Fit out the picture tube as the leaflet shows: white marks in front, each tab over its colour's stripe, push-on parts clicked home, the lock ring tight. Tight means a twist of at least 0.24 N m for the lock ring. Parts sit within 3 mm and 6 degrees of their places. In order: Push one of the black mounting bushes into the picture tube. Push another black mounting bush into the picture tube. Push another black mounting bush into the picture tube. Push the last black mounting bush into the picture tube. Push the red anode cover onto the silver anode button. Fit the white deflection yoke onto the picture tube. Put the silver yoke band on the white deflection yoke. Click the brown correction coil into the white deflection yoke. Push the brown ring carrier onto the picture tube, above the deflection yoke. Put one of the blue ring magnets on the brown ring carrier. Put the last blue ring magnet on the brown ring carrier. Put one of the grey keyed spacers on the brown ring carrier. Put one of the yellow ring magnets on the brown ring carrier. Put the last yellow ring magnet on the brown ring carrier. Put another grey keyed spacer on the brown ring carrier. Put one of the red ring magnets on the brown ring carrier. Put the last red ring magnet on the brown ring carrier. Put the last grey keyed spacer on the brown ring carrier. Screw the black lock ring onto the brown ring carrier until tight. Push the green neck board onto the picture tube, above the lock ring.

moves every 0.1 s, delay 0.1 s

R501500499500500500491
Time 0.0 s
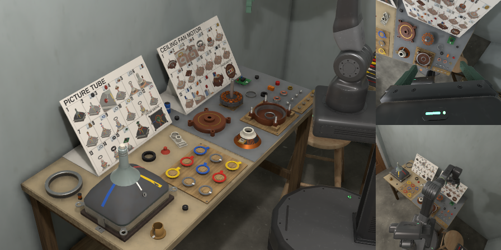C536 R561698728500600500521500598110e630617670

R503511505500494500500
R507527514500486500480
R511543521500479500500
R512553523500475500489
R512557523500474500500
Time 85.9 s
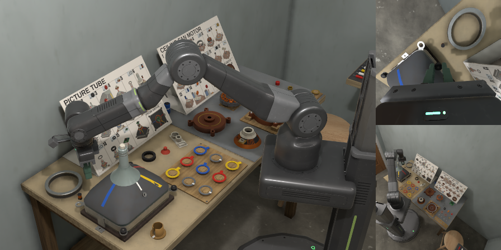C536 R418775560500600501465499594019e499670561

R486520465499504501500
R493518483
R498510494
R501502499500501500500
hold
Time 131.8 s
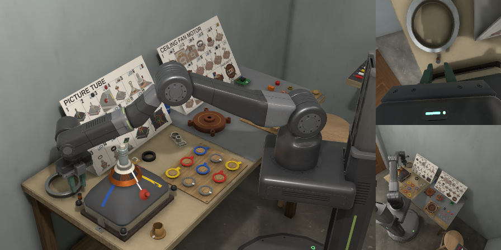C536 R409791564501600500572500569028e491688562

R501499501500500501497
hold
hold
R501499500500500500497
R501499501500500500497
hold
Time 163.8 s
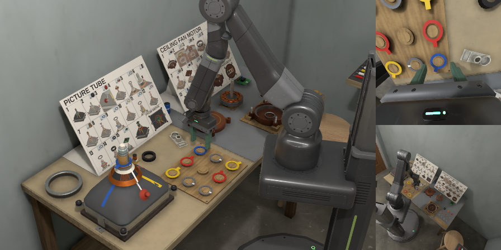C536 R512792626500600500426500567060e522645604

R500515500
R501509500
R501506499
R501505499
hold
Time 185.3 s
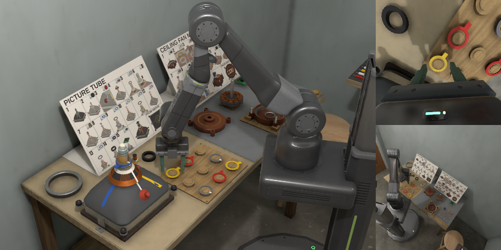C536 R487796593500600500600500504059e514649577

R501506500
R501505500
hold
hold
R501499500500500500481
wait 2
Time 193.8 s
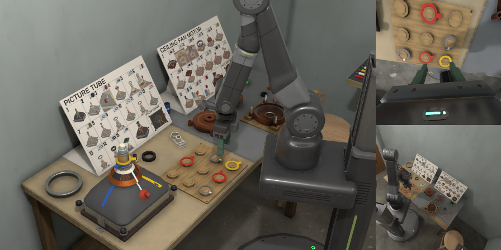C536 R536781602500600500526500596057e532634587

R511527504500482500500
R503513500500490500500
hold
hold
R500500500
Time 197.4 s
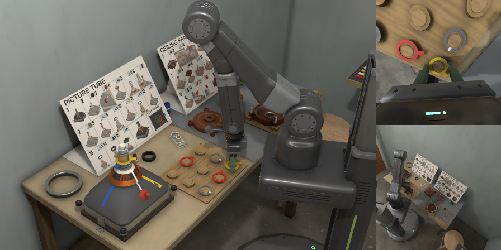C536 R540799603500600500506500600049e510653591

R499489498
R493476492500502500500
R487463486500504500500
R481455479500504500500
R476452475500505500500
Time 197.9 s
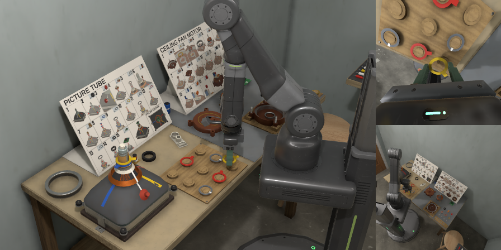C536 R536786599500600500509500600049e524640585

R471453473500505500500
R467455474499505500500
R462457476499505500500
R458460478500505500500
R455463480500506500500
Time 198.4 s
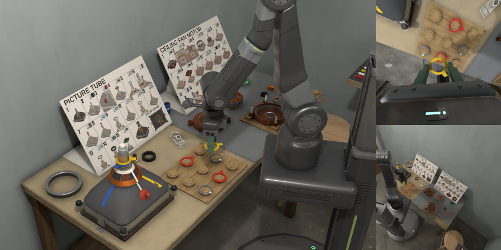C536 R515759584500600500520500598049e561621575

R453465480500506500500
R452467481500505500500
R450469481499505500500
R448473480499505500500
R447477479500505501500
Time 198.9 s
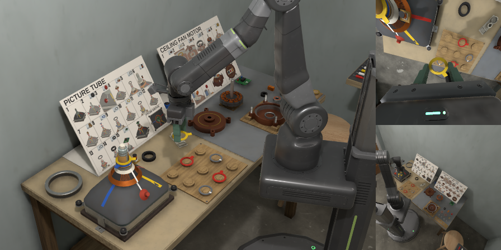C536 R488741573501600500530500595049e558622572

R446482477500505501500
R446486475500505500500
R446491474500505500500
R447495474500505501500
R458498479499504501500
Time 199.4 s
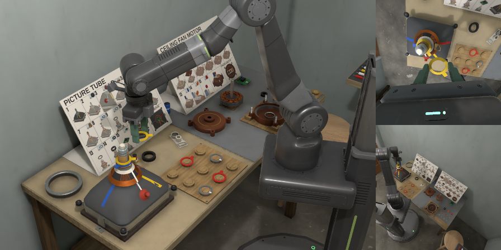C536 R461735560501600500538499592049e543629566

R473499486499503501500
R488499494
hold
R501500501
hold
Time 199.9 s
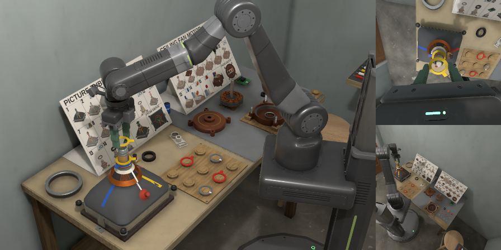C536 R450734555500600499541500591049e533635563

hold
hold
hold
R502498501
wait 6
R501512501
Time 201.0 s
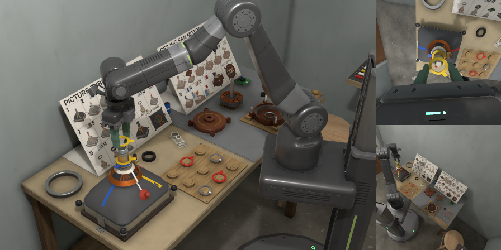C536 R450734555500600499541500591049e533635563

R501525502
R501527502
R502522501
R502517501
R501513500501500500500
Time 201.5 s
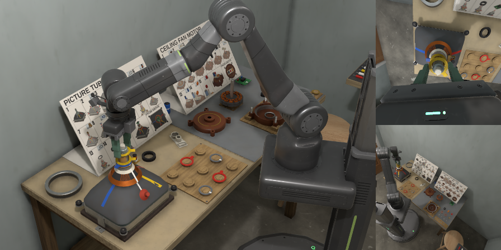C536 R450745555500600499541500591049e529638562

R501512501
R501512501
R501507501
hold
hold
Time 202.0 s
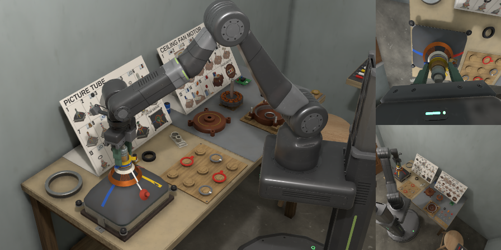C536 R450752555500600500541500591049e526640560

R502500501500500500510
R502500501500500500508
hold
hold
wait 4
R501488500
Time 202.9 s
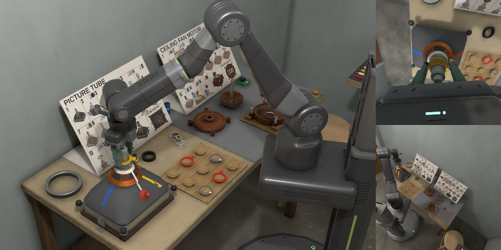C536 R451752555501600500541499591057e526640561

R501477500
R501472500
R502472501
R511464503
R525460506500499500500
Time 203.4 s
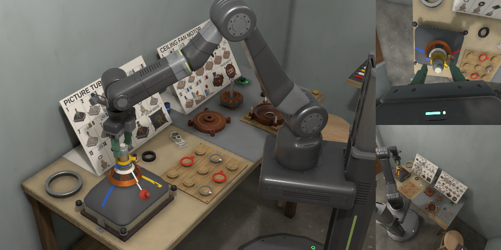C536 R451741555500600500541500591057e531637562

R541475508499498501500
R552497511499498500500
R555513512500498500500
R554521511500498500500
R553525511500498500500
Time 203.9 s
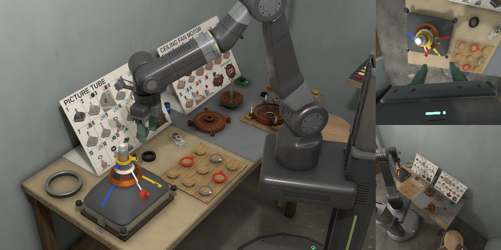C536 R473733560500600500539501592057e551625567

R552527511500498499500
R550530512500498499500
R547533512500498500500
R542538512
R536543512500498500500
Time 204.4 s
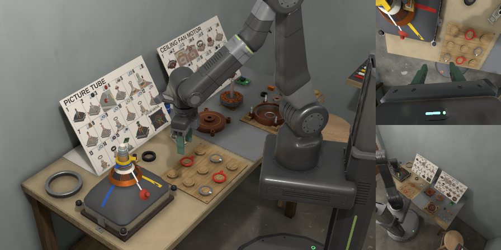C536 R500750566500600500535501594057e561621570

R528549510
R521553507500498500500
R513556504500498500500
R508555503
R504543502500499500500
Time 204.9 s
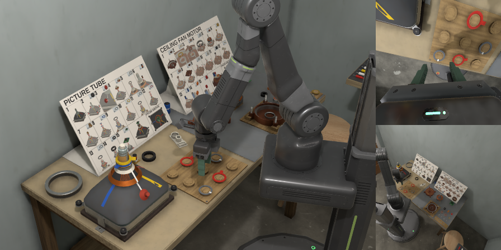C536 R514777570500600500532500595057e541631562

R502527501
R501512500
R501503500
hold
hold
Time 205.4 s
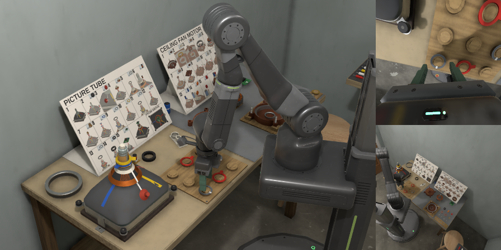C536 R515791571500600500531500595057e525642557

hold
hold
hold
hold
hold
R500500500
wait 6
R501509501500499500500
R501517501
R501516500
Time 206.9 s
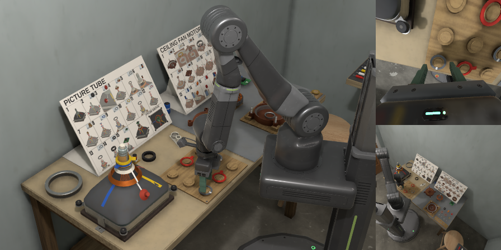C536 R515794571500600500530500595057e524643557

R501509500
R500506500
R500505500
hold
R501500501
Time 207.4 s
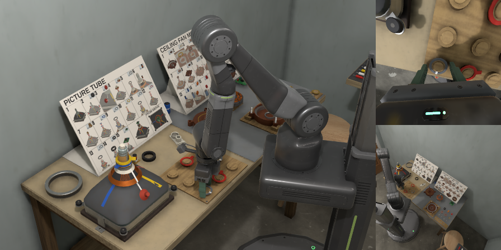C536 R515799571500600500530500595057e518649555

R501499501500500500481
hold
hold
hold
hold
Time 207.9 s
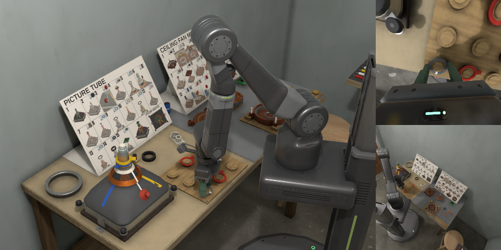C536 R515799571500600500530500595046e518649555

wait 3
R501496500
R499489500
R492474498
R484460496500499500500
R477451495
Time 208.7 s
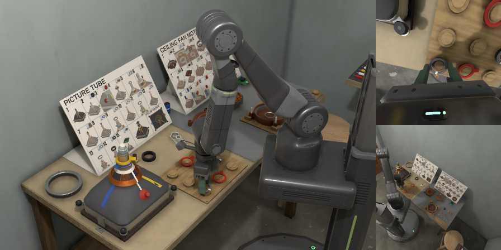C536 R512791570500600500530500595046e528639558

R473447494500499500500
R471447494
R470447493500499500500
R469448493
R467449493500499500500
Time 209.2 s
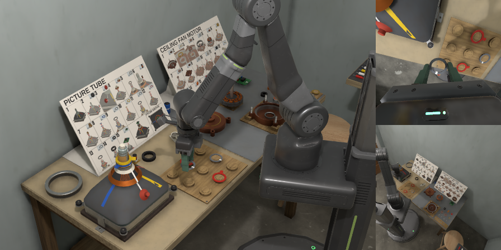C536 R498765567500600500528500596046e547627565

R463453492500499500500
R459458490500499500500
R453465488500499500500
R448472487500499500500
R444481487500499500500
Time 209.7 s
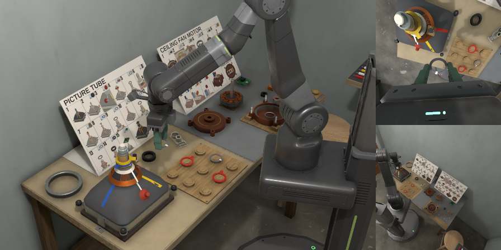C536 R477740562500600500527500596046e550625567

R444489487
R457496490500499501500
R472499494
R488499497
hold
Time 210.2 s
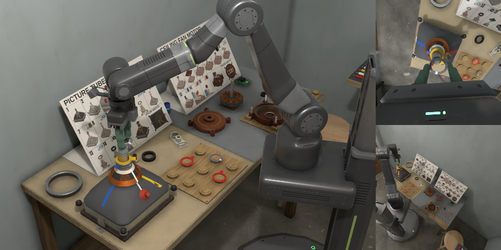C536 R450734555500600500525500597046e533635563

R501500501
hold
hold
hold
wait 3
R502511501
